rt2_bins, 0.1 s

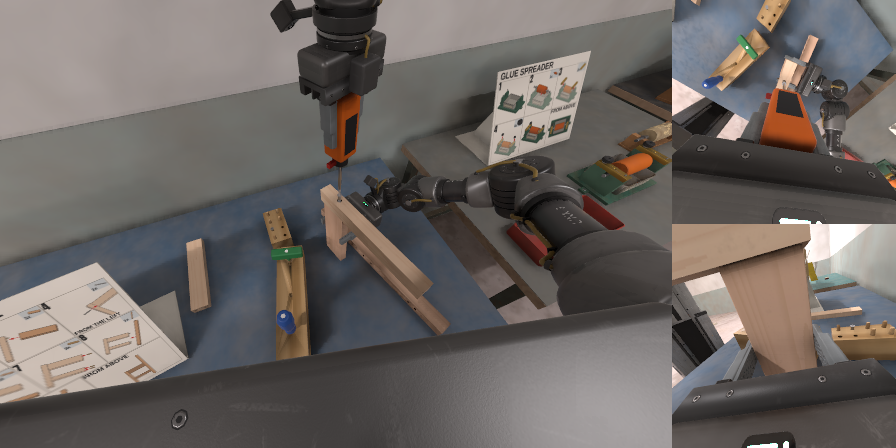R 457 -52 130, -50 87 0, 87 50 0, 70. L 447 -65 427, 0 0 -100, 62 -78 0, 42. Base. Camera 119 -10 658, 56 -8 -83, -14 -99 0

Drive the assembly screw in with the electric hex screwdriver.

0 128 128 128 128 128 128 116 128 129 128 128 128 128 181 128 128 128
